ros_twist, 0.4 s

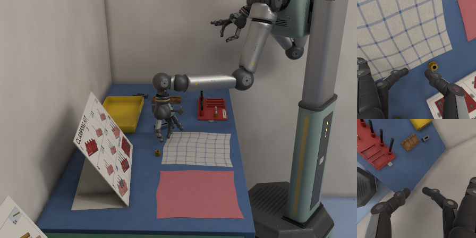R 429 6 1157, 50 33 -80, 86 -6 51, 24, tips 0 -22 145, 23 103 129, 0 20 147, -23 100 131. L 251 700 900, -14 11 -98, -16 98 13, 33, tips 0 26 145, 23 -100 131, 0 -25 147, -23 -102 129. Base. Camera -770 1794 1699, 59 -68 -43, -76 -65 -2

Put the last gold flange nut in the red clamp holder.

right_twist: {linear: {x: 0.000, y: 0.000, z: 0.000}, angular: {x: 0.00, y: 0.00, z: 0.00}}
right_gripper: {position: 0.025}
right_thumb: {thumb_x: 0.000, thumb_y: 0.000, thumb_z: 0.000}
right_index: {index_x: 0.000, index_y: 0.000, index_z: 0.000}
right_middle: {middle_x: 0.000, middle_y: 0.000, middle_z: 0.000}
right_ring: {ring_x: 0.000, ring_y: 0.000, ring_z: 0.000}
left_twist: {linear: {x: -0.021, y: 0.128, z: 0.029}, angular: {x: -0.28, y: -0.29, z: -0.19}}
left_gripper: {position: 0.034}
left_thumb: {thumb_x: 0.000, thumb_y: 0.000, thumb_z: 0.000}
left_index: {index_x: 0.000, index_y: 0.000, index_z: 0.000}
left_middle: {middle_x: 0.000, middle_y: 0.000, middle_z: 0.000}
left_ring: {ring_x: 0.000, ring_y: 0.000, ring_z: 0.000}
cmd_vel: {linear: {x: 0.000, y: 0.000}, angular: {z: 0.000}}
